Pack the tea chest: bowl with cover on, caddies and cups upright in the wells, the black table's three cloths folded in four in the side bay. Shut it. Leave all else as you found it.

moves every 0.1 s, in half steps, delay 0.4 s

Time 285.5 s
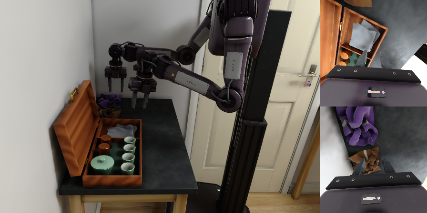C525 R445621558500600500600500507050e536567570 L479614494486599499592513537038e566580457

R502526500e494536500 L502528500e492542504
R502512502e494520500 Le492526504
R502500502500500500500
hold
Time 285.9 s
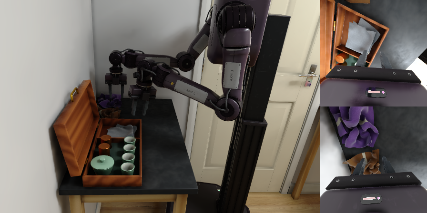C525 R446630558500600500600500507050e536576570 L479622494486599499592513537038e566589457

hold
hold
R498502498
R494504496500498500495
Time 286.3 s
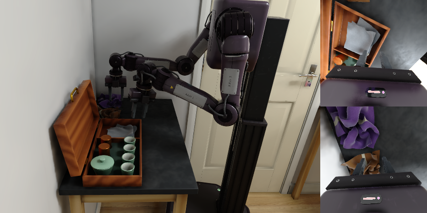C525 R445632558500600500600500507050e536582570 L479624494486599499592514537038e566595457

R490508494
R486510493500496500491
R482512491500496500500
R480514489500496500486
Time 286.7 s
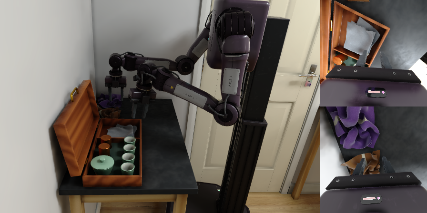C525 R445633558500600500600500507050e535581570 L479625494486599499592514537038e566594457

R478514489500494502500
R478514489500494502500
R484520493500496500500
R490524494
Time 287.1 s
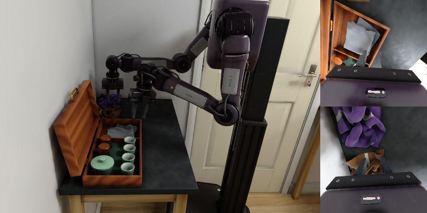C525 R441636556501600500600499510036e531578569 L479625494486599499592514537038e566594457

R496526496
R500526500498498502497
R504528502
R504524502500500500500
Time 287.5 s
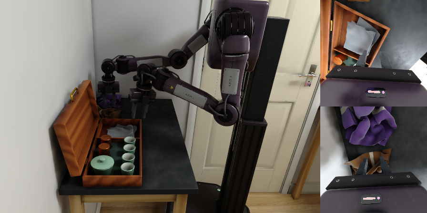C525 R436640554501600500599499513036e526573568 L479625494486599499592514537038e566594457

R502516500
R502508500
R504504502
hold
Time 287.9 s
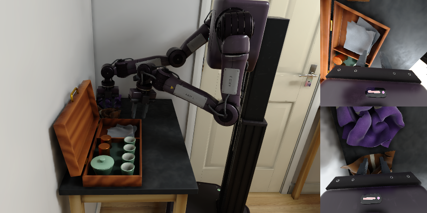C525 R436646553500600500599500514033e523570567 L479625494486599499592514537038e566594457

hold
hold
hold
R504500502
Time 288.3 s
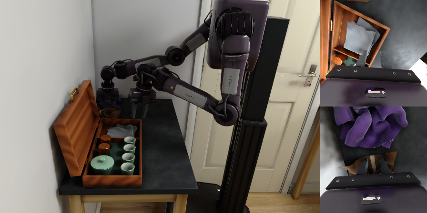C525 R435648553500600500599500514033e522569567 L479625494486599499592514537038e566594457

hold
R504502502500500500495
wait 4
R506500502
R506500502500500500494
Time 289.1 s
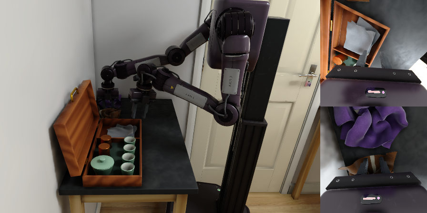C525 R435648553500600500599500514033e522568567 L479625494486599499592514537038e566594457

hold
R504502502500500500495
hold
R504502500500500500494
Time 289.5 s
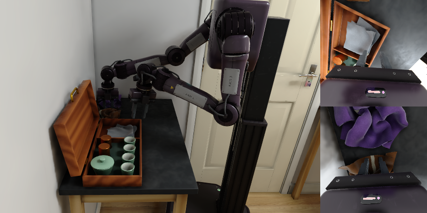C525 R435648553500600500599500514028e522569567 L479625494486599499592514537038e566594457

hold
R506500502500500500494
R506500502500500500494
R504502502
